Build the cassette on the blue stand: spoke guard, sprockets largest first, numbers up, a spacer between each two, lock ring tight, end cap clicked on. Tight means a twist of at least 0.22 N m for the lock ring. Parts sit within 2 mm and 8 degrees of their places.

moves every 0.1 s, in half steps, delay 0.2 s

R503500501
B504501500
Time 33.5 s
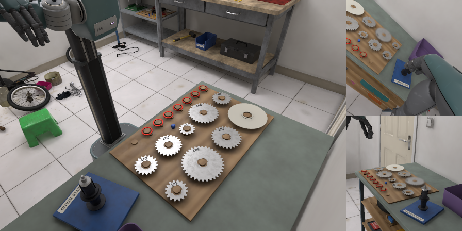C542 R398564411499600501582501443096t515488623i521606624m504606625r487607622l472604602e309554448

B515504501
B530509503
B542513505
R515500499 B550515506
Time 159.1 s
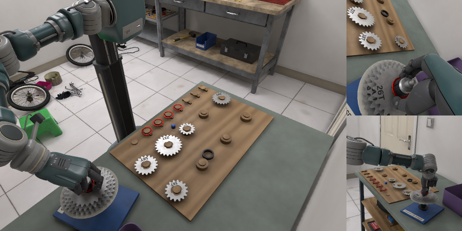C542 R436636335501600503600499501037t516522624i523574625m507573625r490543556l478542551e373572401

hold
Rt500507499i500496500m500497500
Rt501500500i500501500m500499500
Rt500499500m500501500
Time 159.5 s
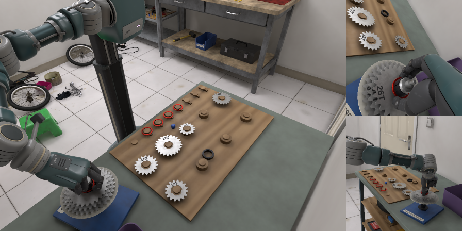C542 R436636335501600503600499501037t516522624i523573625m507573625r490543556l478542551e373572401

Rt500498500i500501500m500501500
Rt500498500i500502500m500502500
Rt500497500i500503500m500503500
Rt499494500i500504500m500505500r500499504l500499503
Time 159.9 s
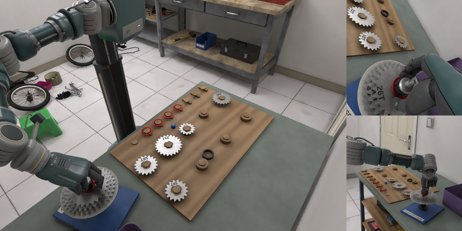C542 R436636335501600503600499501040t516520624i523575625m507575626r490543556l478542551e373572401

Rt499493500
Rt499493500i500501500r500498507l501498506
Rt499495500r500500504l501499503
Rr500501503l501498503
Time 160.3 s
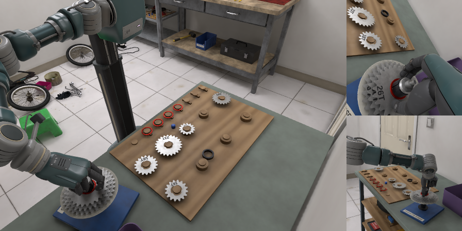C542 R436636335501600503600499501049t516516624i524579625m507579626r490542559l478541553e373572401

Rr500500502l501499503
Rt499499500
Rt499500500
Rr500499501
Rt500501500
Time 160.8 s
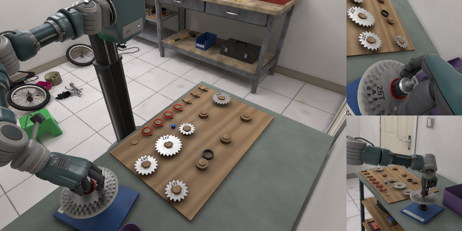C542 R436636335501600503600499501053t515512624i524579625m507580626r490541564l479539559e373572401

R499484503t500494500i500507500m500506500r500499501
R500456504t500487499i500512500m500512499r500500501
R509430514t500484500i500516500m500516500r500500501
R524416531i500512500
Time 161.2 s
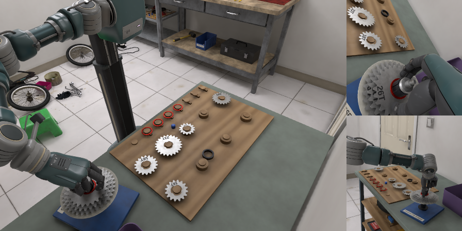C542 R436635335501600503600499501055t514511624i524581625m507581626r490540565l479539559e373572401

R543430553499500503500t501495500i500506500
R561462573t501500500
R571496584
R575516586
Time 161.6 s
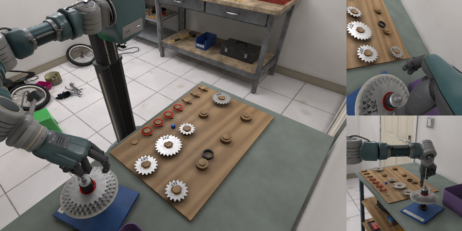C542 R441621341500600502600500501087t515496624i524597626m507597626r490540566l479539559e370570403

R574530584500500500500
R569542580
R568554576
R564560574497500499500
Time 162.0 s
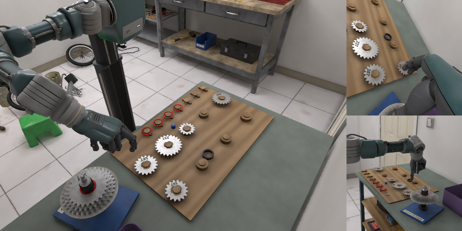C542 R457623357500600502600500501086t515496624i524597626m507597626r490540566l479539559e368569404

R563564572
R563564572
R563564572
R563562572498500501500e545522474
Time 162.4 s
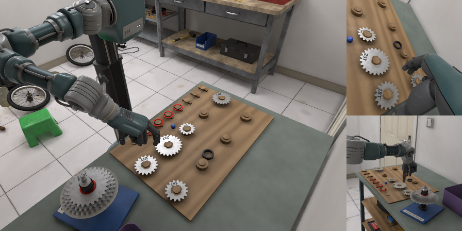C542 R470635373500600500600500501086t515496624i524597626m507597626r490540566l479539559e372571401

R555556564e546520476
R546544554e542516482
R528530535
R512512516
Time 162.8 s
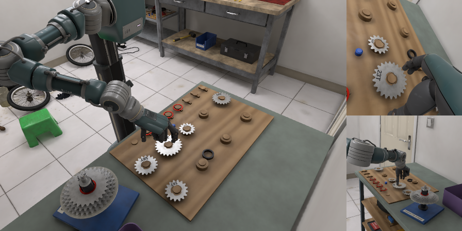C542 R483648387499600500600501501086t515496624i524597626m507597626r490540566l479539559e382576397

R503502505
hold
hold
Ri500501500
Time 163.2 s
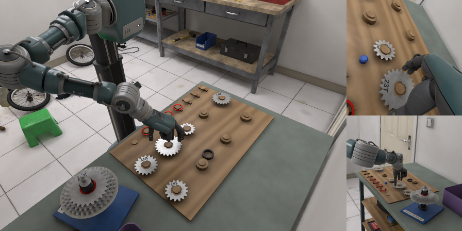C542 R487652391500600500600500501086t515496624i524597626m507597626r490540566l479539559e385577395

Rt500498500i499503500m499502500r500499505l500500501
Rt500495500i498505500m498505500r499501525l501498514
Rt500493499i498506499m498507500r497527550l499509538
Rt500494499i498505499m498507500r498560548l493541546
Rr499560527l491562528
Rr500534505l495550506
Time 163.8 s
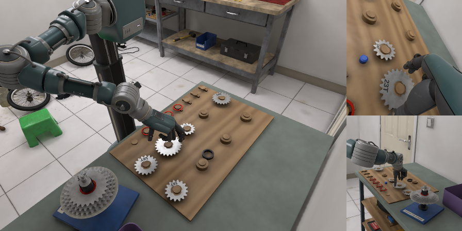C542 R487652391500600500600500501094t515492624i522602625m505600626r489539583l480536569e385577395

Rr500515498l499527493
Rr500508499l501511495
Rt502508502i502508497m500513497r499514496
Rr499514495
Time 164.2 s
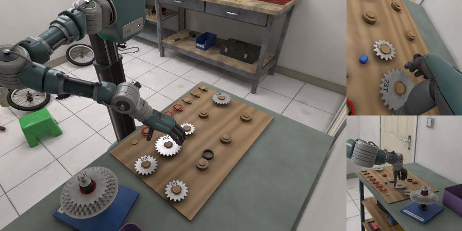C542 R487652391500600500600500501096t515488623i521604625m504606626r488601622l472599605e385577395

Ri501508497m500512497r499511496
Ri500508496m500506499
Rt500501500i500508496
Ri501507496
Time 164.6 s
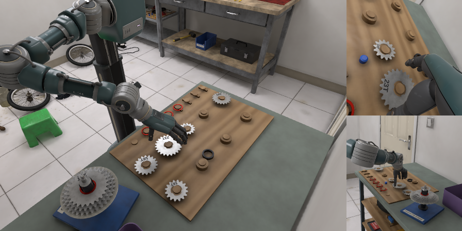C542 R487652391500600500600500501096t517495625i522612622m504619623r487618618l473603603e385577395

Ri501506497
hold
hold
hold
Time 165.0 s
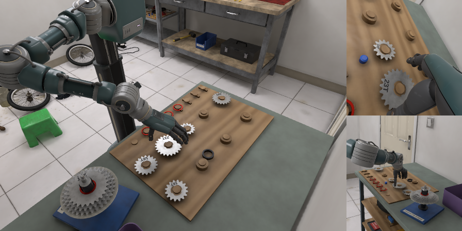C542 R487652391500600500600500501096t517496625i523619618m504622623r487619617l473604603e385577395

R498518505t499496499i500502499
R498536505
R497542504t499496499
R501534502t500497499
R500520504
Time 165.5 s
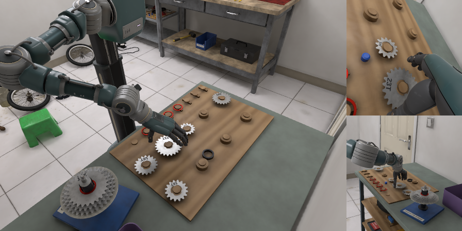C542 R487656391500600500600500501096t516493624i523621617m504622623r487619617l473604603e386578395

hold
R499498503t500499500
Rt500499500
Rt500499499m500494501r500493503
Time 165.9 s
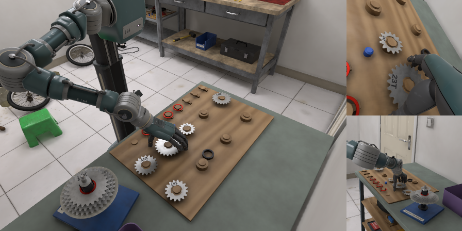C542 R487661391500600500600500502096t516491623i523622616m504622623r487619617l473604603e387580394

Rt501505501m500493502r501492503
Rt501514503m500493502r501493503
Rm500494501r500496501
hold
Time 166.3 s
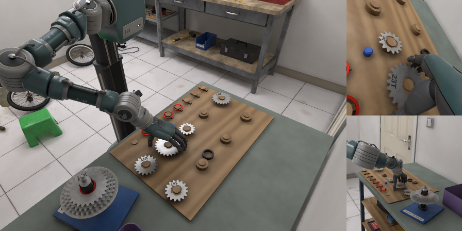C542 R487661391500600500600500501096t517492624i523622616m504616624r487613620l473604603e387580394

Rt501506501m500496500r500499500
Rt501507501
Rt501509501
Rt502513501m500498500
